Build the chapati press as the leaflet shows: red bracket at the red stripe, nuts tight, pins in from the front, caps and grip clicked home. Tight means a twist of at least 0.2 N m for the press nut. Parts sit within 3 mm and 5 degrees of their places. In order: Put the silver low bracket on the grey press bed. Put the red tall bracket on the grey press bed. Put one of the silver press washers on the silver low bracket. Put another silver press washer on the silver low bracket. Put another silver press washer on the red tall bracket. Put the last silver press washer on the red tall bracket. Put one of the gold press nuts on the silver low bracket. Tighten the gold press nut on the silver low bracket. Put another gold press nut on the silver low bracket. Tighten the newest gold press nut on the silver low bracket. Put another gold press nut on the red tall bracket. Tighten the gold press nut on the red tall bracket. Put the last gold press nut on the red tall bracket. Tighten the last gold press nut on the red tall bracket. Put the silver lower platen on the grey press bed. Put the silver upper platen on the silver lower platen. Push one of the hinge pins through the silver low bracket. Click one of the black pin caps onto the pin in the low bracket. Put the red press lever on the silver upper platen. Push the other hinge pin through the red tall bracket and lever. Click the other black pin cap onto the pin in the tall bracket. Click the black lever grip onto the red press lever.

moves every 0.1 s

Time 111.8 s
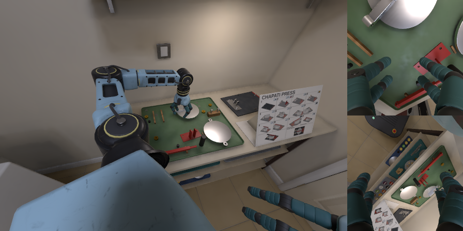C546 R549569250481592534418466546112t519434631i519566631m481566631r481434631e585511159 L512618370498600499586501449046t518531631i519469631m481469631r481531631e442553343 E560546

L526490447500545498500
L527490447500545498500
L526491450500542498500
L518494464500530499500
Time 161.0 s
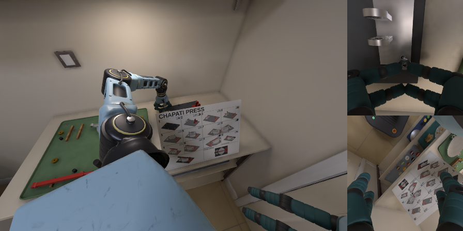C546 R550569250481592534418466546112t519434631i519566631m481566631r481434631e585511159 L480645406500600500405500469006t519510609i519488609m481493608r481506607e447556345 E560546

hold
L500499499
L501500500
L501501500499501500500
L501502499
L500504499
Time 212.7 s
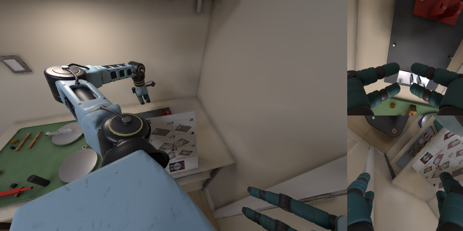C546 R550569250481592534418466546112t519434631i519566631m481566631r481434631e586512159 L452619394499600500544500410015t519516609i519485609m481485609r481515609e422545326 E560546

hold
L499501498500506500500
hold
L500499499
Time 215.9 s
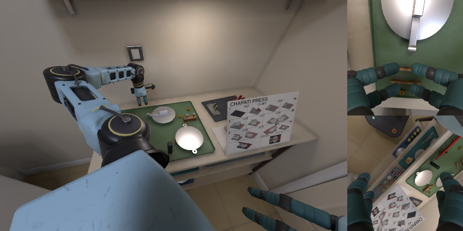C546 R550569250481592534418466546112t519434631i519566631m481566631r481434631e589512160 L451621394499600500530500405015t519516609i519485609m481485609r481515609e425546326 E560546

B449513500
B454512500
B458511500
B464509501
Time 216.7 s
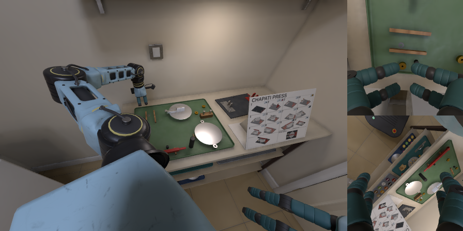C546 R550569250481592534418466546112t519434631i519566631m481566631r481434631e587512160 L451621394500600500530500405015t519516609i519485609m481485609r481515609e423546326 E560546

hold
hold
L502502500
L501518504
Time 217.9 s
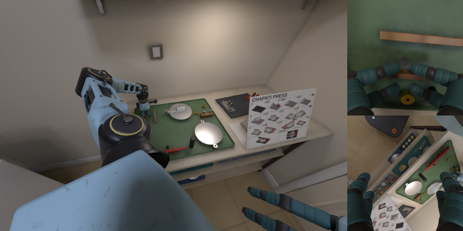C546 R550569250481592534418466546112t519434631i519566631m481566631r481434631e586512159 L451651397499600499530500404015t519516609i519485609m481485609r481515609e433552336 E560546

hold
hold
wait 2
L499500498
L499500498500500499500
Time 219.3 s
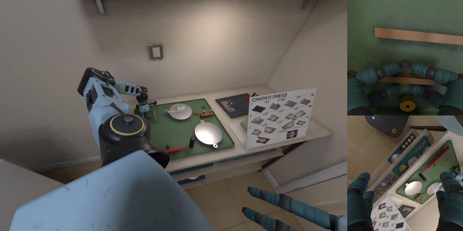C546 R550569250481592534418466546112t519434631i519566631m481566631r481434631e586512160 L450654397500600500530500404015t519516609i519485609m481485609r481515609e434553338 E560546

hold
Lm500499500
hold
hold
Lt500499500i500501500m500501500r500499500
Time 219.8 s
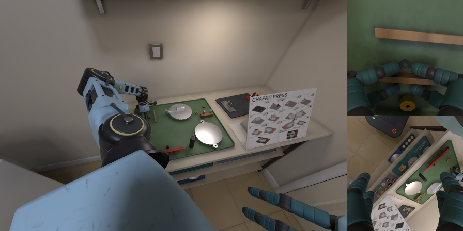C546 R550569250481592534418466546112t519434631i519566631m481566631r481434631e586512159 L450654396500600500530500404015t519516609i519485609m481484609r481516609e434553337 E560546

L499499499t500495500i500505500m500505500r500495500
hold
Lt500495500i500505500m500505500r500495500
Lt500495500i500505500m500505500r500495500
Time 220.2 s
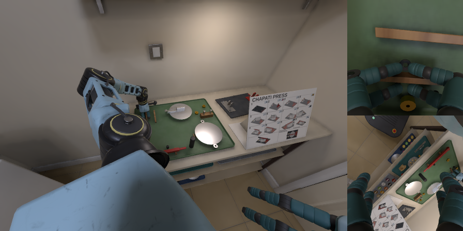C546 R550569250481592534418466546112t519434631i519566631m481566631r481434631e586512159 L450654396500600500529500404007t519511609i519489609m481489609r481511609e434553337 E560546

Lt500499500i500501500m500505500r500495500
Lt500500499i500500499m500505500r500495500
Lt500499499i500502499m500503500r500498500
Lt500497498i500504497m500501498r500499498
L500500498t500496498i500505497m500502497r500498497
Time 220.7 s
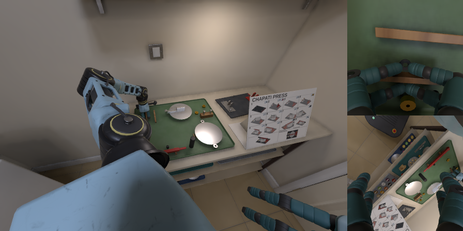C546 R550569250481592534418466546112t519434631i519566631m481566631r481434631e586512159 L450654396500600500529500404007t519511610i519489609m481493609r481507609e434553337 E560546

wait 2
L500499499
L499496499
L499492499
L499489499
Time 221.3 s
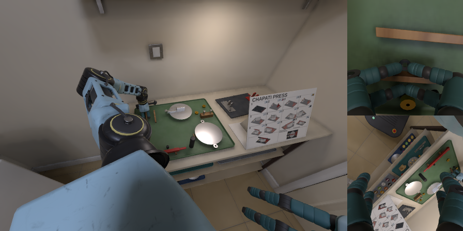C546 R550569250481592534418466546112t519434631i519566631m481566631r481434631e586512159 L450653396500600500530500404006t519511609i519488610m481493608r481506608e433552337 E560546

L500485498
L501474498
L502462498500499500500
L509453497500495500500
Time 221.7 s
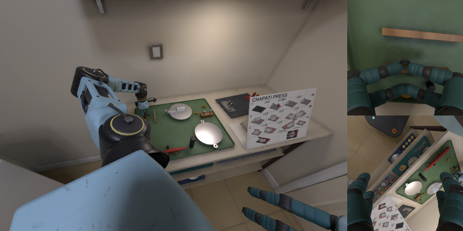C546 R550569250481592534418466546112t519434631i519566631m481566631r481434631e586512159 L450646396500600500530500404006t519511609i519488610m481493608r481506608e430550334 E560546

L518449496500489500500
L531450494500481500500
L542452492500475500500
L550457491500470500500e502499502
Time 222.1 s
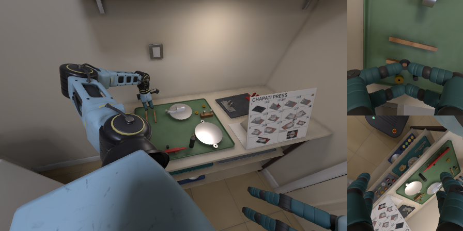C546 R550569250481592534418466546112t519434631i519566631m481566631r481434631e586512160 L458629395500600501546501411006t519511609i519488610m481493608r481506608e427546331 E560546

L555461490499467500500
L559466490499464500500
L561471489499463500500
L563479488500462500500
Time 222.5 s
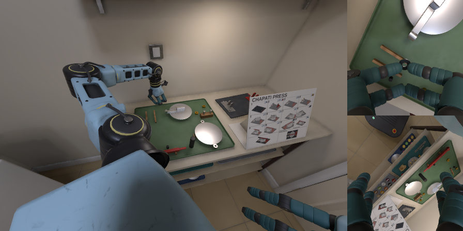C546 R550569250481592534418466546112t519434631i519566631m481566631r481434631e586512160 L477618392500600500577500436006t519511609i519488610m481493608r481506608e430547334 E560546

L565486488500461500500
L566495487500461500500
L566503487500460499500
L564512488500461499500
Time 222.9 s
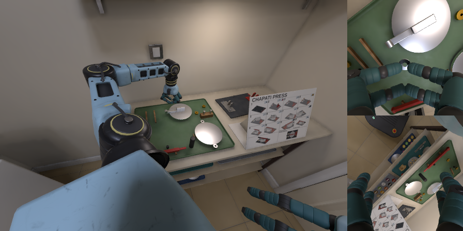C546 R550569250481592534418466546112t519434631i519566631m481566631r481434631e586512160 L499615389499600500597501476006t519511609i519488610m481493608r481506608e440550341 E560546

L563518488500462499500
L561524489500463500500
L557527489501466500500
L540521491501475500500
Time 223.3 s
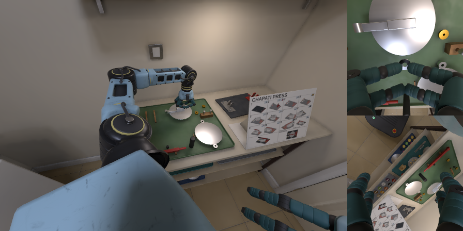C546 R550569250481592534418466546112t519434631i519566631m481566631r481434631e586512159 L520622385499600499598501518006t519511609i519488610m481493608r481506608e454557348 E560546

L521511494
hold
hold
hold
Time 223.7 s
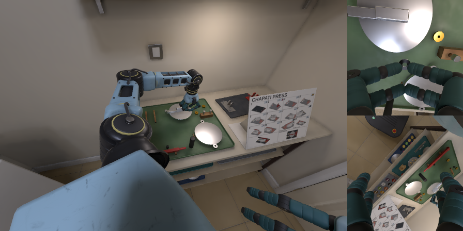C546 R549569250481592534418466546112t519434631i519566631m481566631r481434631e585512159 L525625384499600500595501530006t519511609i519488610m481493608r481506608e458558349 E560546

hold
B501500500
B505499500
B511497500
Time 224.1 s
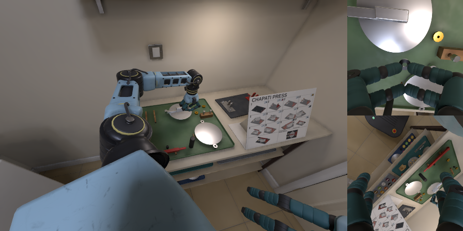C546 R550569250481592534418466546112t519434631i519566631m481566631r481434631e586512160 L525625384500600500595500530006t519511609i519488610m481493608r481506608e459559349 E560546

B517496500
B522494499
B528493499
B534492499
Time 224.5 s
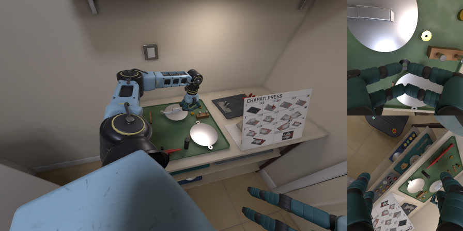C546 R550569250481592534418466546112t519434631i519566631m481566631r481434631e586512159 L525625384500600500595500530006t519511609i519488610m481493608r481506608e459559349 E560546

B539491500
B543489500
B547488499
B551488499
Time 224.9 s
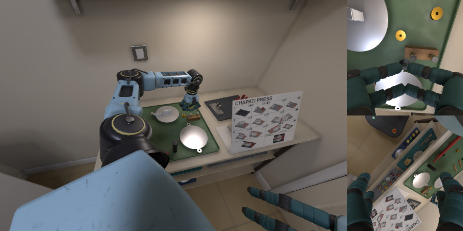C546 R550569250481592534418466546112t519434631i519566631m481566631r481434631e586512159 L525625384500600500595500530006t519511609i519488610m481493608r481506608e459559349 E560546

B555487499
B558486499
B560485498
B562485499
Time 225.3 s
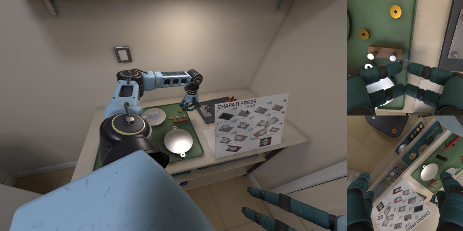C546 R550569250481592534418466546112t519434631i519566631m481566631r481434631e586512159 L525625384500600500595501530006t519511609i519488610m481493608r481506608e459559349 E560546

B564484499
B565484499
B565484498
B565484499
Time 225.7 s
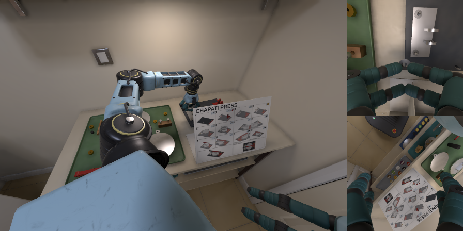C546 R549569250481592534418466546112t519434631i519566631m481566631r481434631e586512159 L525625384499600500595501530006t519511609i519488610m481493608r481506608e458558349 E560546

B564484499
B563485499
B561485499
B559486499
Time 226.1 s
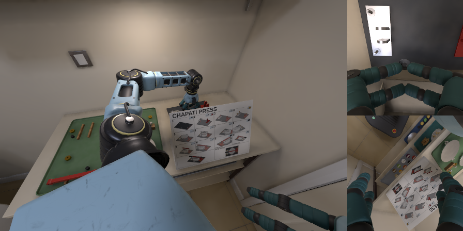C546 R549569250481592534418466546112t519434631i519566631m481566631r481434631e585512159 L525625384499600500595501530006t519511609i519488610m481493608r481506608e458558349 E560546

B556486499
B553487499
B549488499
B545489499
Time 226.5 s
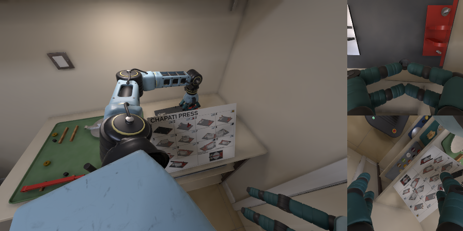C546 R549569250481592534418466546112t519434631i519566631m481566631r481434631e585512159 L524625384499600500595501530006t519511609i519488610m481493608r481506608e457558349 E560546

B541490499
B536491499
B530493499
B525494500
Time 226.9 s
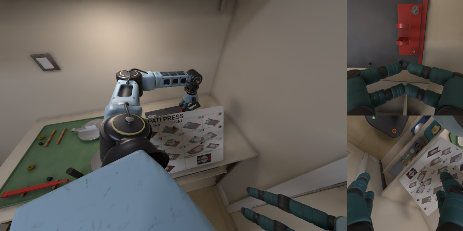C546 R549569250481592534418466546112t519434631i519566631m481566631r481434631e585512159 L524625384499600500595501530006t519511609i519488610m481493608r481506608e457558348 E560546

B519495500
B514497500
B507498500
hold
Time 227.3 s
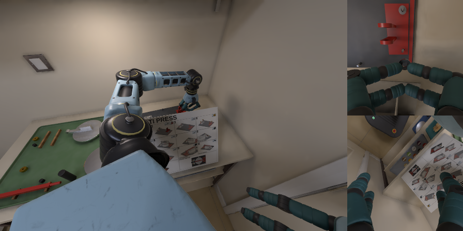C546 R549569250481592534418466546112t519434631i519566631m481566631r481434631e585512159 L524625384499600500595501530006t519511609i519488610m481493608r481506608e457558348 E560546

hold
hold
hold
hold
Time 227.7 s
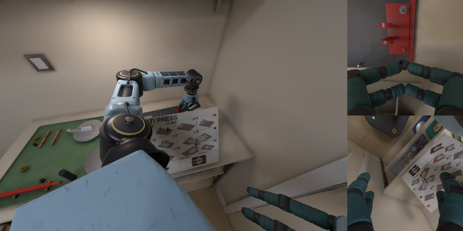C546 R549569250481592534418466546112t519434631i519566631m481566631r481434631e586512160 L525625384500600500595500530006t519511609i519488610m481493608r481506608e459558349 E560546

hold
hold
hold
L498516496
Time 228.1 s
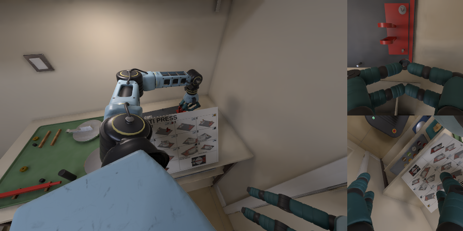C546 R549569250481592534418466546112t519434631i519566631m481566631r481434631e586512159 L525625384500600500595501530006t519511609i519488610m481493608r481506608e458558349 E560546

L497533494
L497544493
L497543494501499499500
L497535495
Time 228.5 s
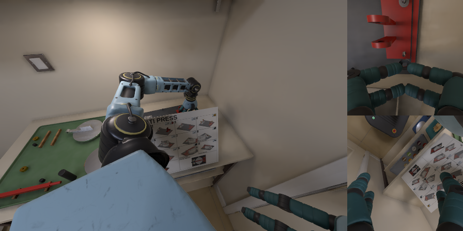C546 R549569250481592534418466546112t519434631i519566631m481566631r481434631e586512159 L524638383499600500595501530006t519511609i519488610m481493608r481506608e459561349 E560546

L498527497
L499516498
Li500506496
L499501499500500500500
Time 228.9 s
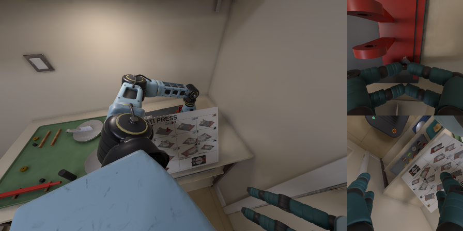C546 R549569250481592534418466546112t519434631i519566631m481566631r481434631e586512159 L524645382500600500595500531006t519511609i519488610m481493608r481506608e460563349 E560546

hold
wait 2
L500500498
L500503498
L500505498
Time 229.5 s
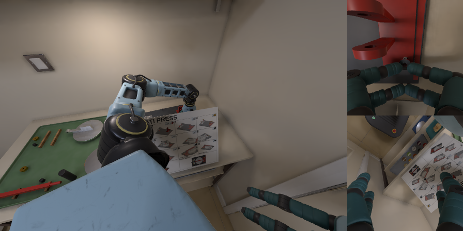C546 R549569250481592534418466546112t519434631i519566631m481566631r481434631e586512159 L524645382500600500595500531006t519511609i519488610m481493608r481506608e460563349 E560546

L500506499
L500506499
L500506499
L500507498
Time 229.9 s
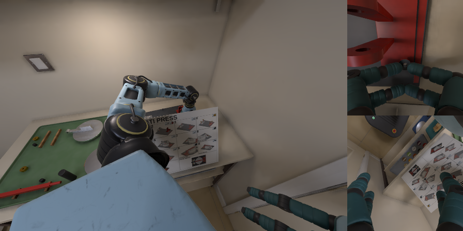C546 R549569250481592534418466546112t519434631i519566631m481566631r481434631e586512159 L524648382500600500595500531006t519511609i519488610m481493608r481506608e461564349 E560546

L500507499
L500507499
L499506499
L500505498
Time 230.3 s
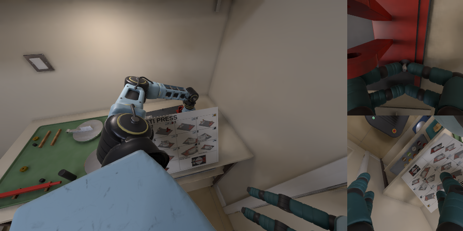C546 R549569250481592534418466546112t519434631i519566631m481566631r481434631e586512159 L524650382500600500595500531006t519511609i519488610m481493608r481506608e462565349 E560546

hold
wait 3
Lt500498499i500505497
Lt500499500i500502499m500501500r500499500
Lt500501500i500499500m500499500r500501500
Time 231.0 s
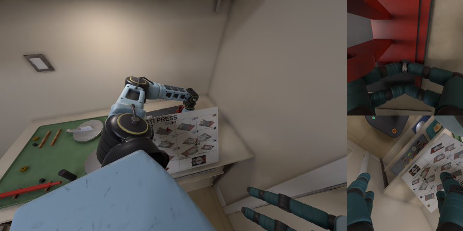C546 R549569250481592534418466546112t519434631i519566631m481566631r481434631e586512160 L524651382500600500595500531007t519511610i519488610m481493608r481507608e462565349 E560546

Lt500504500i500496500m500497500r500503500
Lt500506500i500494500m500494500r500506500
Lt500513500i500486500m500487501r500514501
L499499499t500513499i500486499m500488501
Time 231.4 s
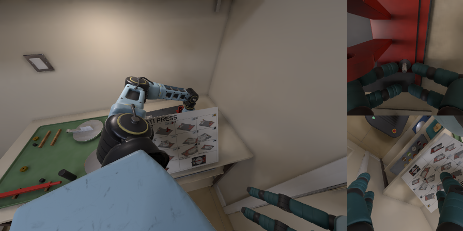C546 R549569250481592534418466546112t519434631i519566631m481566631r481434631e586512160 L524651382500600500595500531023t519520609i519480609m481485609r481515609e462565349 E560546

Li500488499
Lt500501500i500492499m500495500
Lt500498500i500501500r500502500
Li500502501
Lt500498500
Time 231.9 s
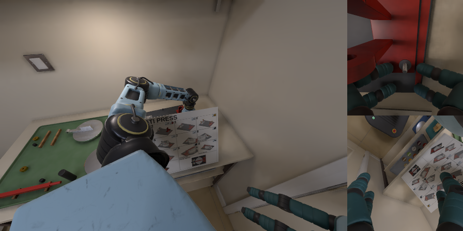C546 R549569250481592534418466546112t519434631i519566631m481566631r481434631e586512159 L524651382500600500595500531030t519523609i519477609m481478609r481522609e462565349 E560546

hold
Li500501500
Li500501500
hold
Li500501500
L500490499
L500474499
L500455499
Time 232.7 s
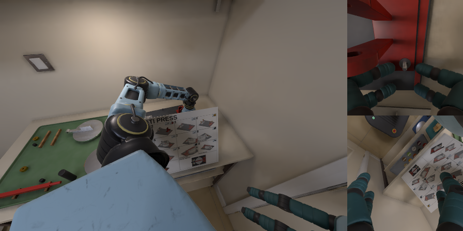C546 R549569250481592534418466546112t519434631i519566631m481566631r481434631e586512159 L524648382500600500595500530027t519522609i519478609m481478609r481522609e461564348 E560546

L499442498
L499447498
L499466498
L500485499
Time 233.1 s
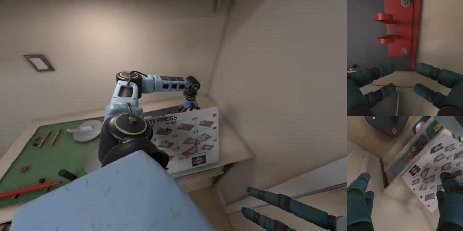C546 R549569250481592534418466546112t519434631i519566631m481566631r481434631e586512160 L524632382500600501595499531027t519522609i519478609m481478609r481522609e457560348 E560546

hold
hold
hold
Li500499500
Lt500505507i500494507m500495507r500505507
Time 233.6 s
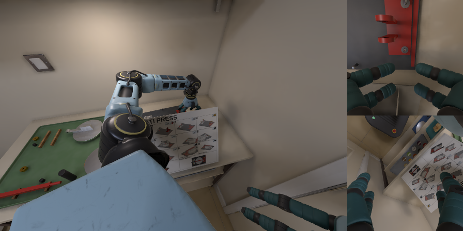C546 R549569250481592534418466546112t519434631i519566631m481566631r481434631e586512159 L524631382500600500595500531027t519522609i519478609m481478609r481522609e457560348 E560546

Lt500518518i500481518m500481518r500519518
Lt500532521i500466521m500466521r500534521
Lt500536515i500465516m500465516r500535516
Li500471507m500471507r500529507
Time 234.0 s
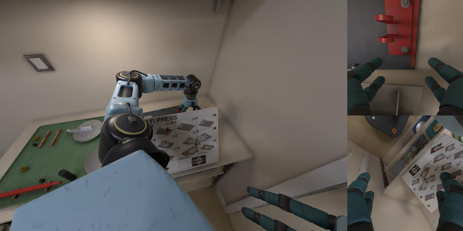C546 R549569250481592534418466546112t519434631i519566631m481566631r481434631e586512159 L524631382500600500595500531086t519552631i519450630m481450630r481550630e457560348 E560546

Lt500513500i500484501r500516501
Lt500505499
hold
hold
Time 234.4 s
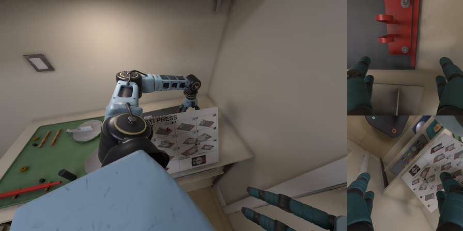C546 R549569250481592534418466546112t519434631i519566631m481566631r481434631e586512159 L524631382500600500595500531112t519565631i519434631m481434631r481566631e457560348 E560546

Lt500501500 B494502500
B483504500
B470508500
B459511501
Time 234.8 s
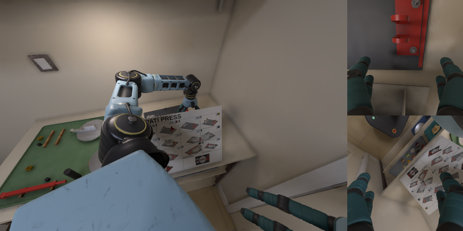C546 R548569250480592534418466546112t519434631i519566631m481566631r481434631e585511159 L523631382500600500595500531112t519566631i519434631m481434631r481566631e457559348 E560546

B449514501
B441515501
B436516501
L500499499 B435517501
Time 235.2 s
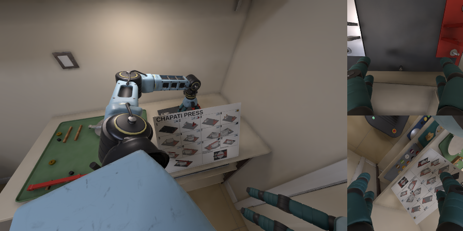C546 R549569250481592534418466546112t519434631i519566631m481566631r481434631e589512160 L524631382500600500595500531112t519566631i519434631m481434631r481566631e460559349 E560546

B435517501
B438516501
B443515501
B452513501
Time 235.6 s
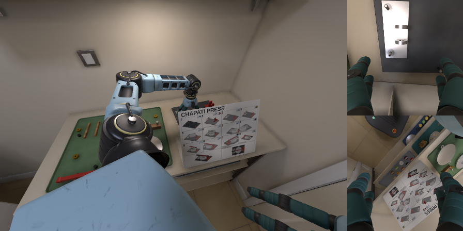C546 R550569250481592534418466546112t519434631i519566631m481566631r481434631e589512160 L524631382500600500595500531112t519566631i519434631m481434631r481566631e461560349 E560546

B462510500
B473507500
B486504500
hold
